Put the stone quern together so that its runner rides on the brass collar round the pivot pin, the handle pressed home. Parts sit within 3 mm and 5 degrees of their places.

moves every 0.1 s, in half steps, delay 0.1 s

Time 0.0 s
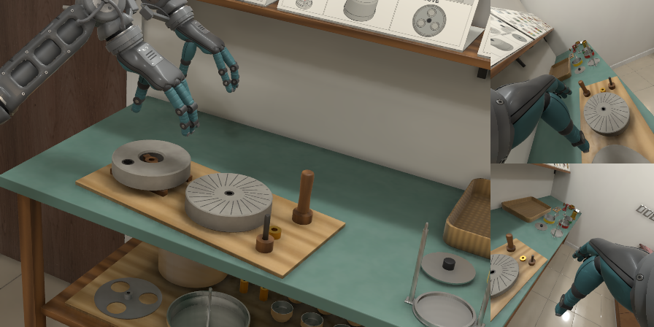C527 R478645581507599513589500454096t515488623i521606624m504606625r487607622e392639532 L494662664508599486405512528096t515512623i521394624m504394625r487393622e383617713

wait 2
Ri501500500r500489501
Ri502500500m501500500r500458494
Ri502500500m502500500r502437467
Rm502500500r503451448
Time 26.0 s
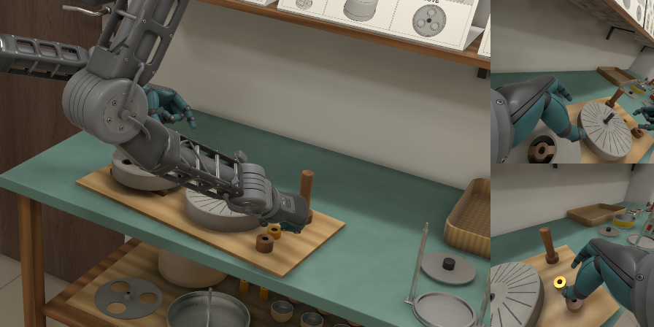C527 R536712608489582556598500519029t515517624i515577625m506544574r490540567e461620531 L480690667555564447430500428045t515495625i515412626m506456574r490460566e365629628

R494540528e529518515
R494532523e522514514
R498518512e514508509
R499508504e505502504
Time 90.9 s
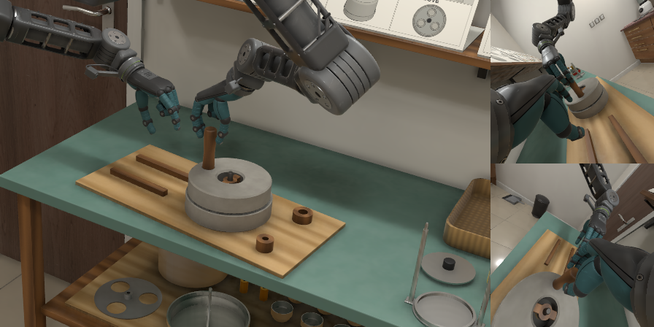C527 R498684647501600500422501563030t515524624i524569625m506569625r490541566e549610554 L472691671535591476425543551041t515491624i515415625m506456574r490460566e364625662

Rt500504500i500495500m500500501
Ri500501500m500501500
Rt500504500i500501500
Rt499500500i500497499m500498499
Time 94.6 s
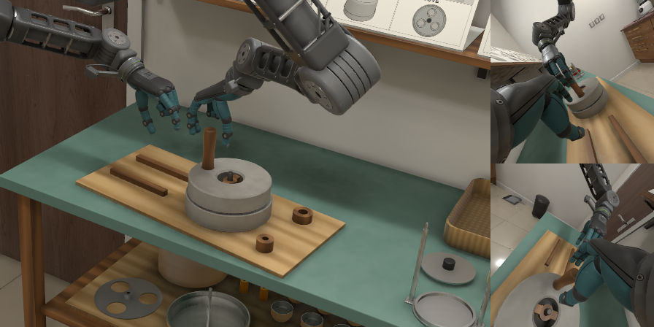C527 R498684646501600500422501563070t515504624i523589626m507589625r490540566e549609554 L472691671535591476425543551041t515491624i515415625m506456574r490460566e364625662

R506454496501500503500
R516440491504502506500
R534440476510500512500
R555454460517500523500
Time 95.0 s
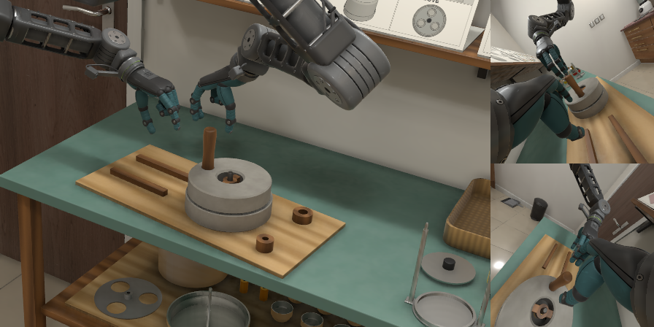C527 R500674645499600502422498563070t515504624i523589626m507589625r490540566e551606551 L472691671535590476425543551041t515491624i515415625m506456574r490460566e364625662

R568468452522500529500
R572472454522500527500
R562478463519500524500
R547484470515500518500
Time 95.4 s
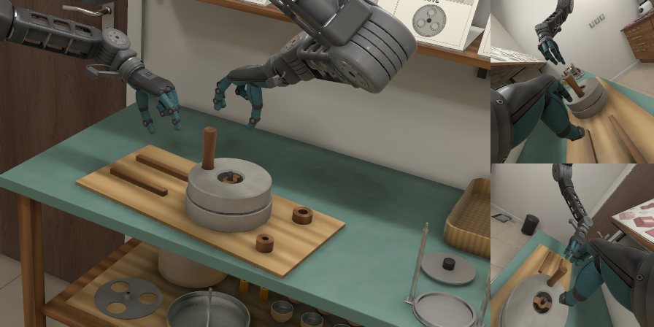C527 R512666636481597516424475560070t515504624i523589626m507589625r490540566e557593537 L472691671535590476425543551041t515491624i515415625m506456574r490460566e364625662

R528490482509500512500
R512496491
hold
hold
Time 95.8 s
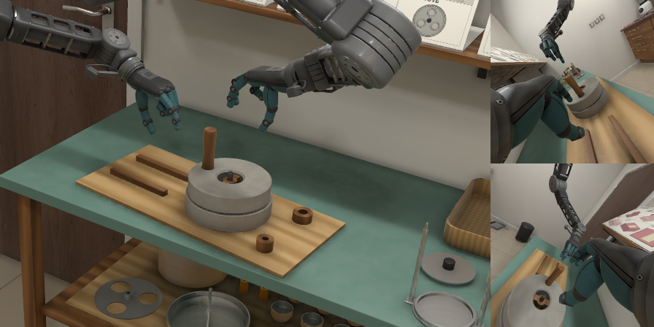C527 R517664633474594521426466559070t515504624i523589626m507589625r490540566e557589532 L472691671535590476425543551041t515491624i515415625m506456574r490460566e364625662

hold
hold
hold
hold
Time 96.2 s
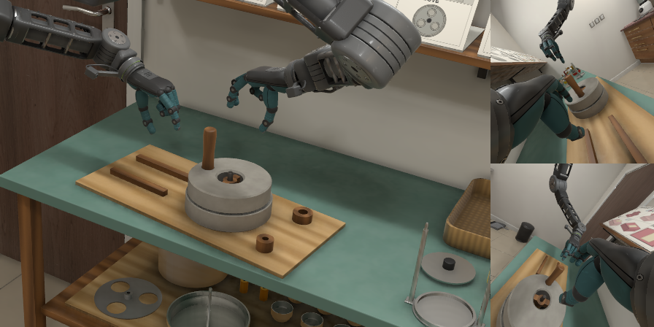C527 R517664633474594521426466559070t515504624i523589626m507589625r490540566e557589532 L472691671535591476425543551041t515491624i515415625m506456574r490460566e364625662

hold
hold
hold
hold
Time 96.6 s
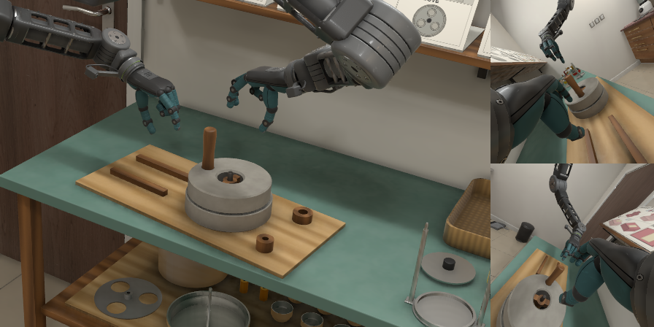C527 R517664633474594521426466559070t515504624i523589626m507589625r490540566e557589532 L472691671535591476425543551041t515491624i515415625m506456574r490460566e364625662

done
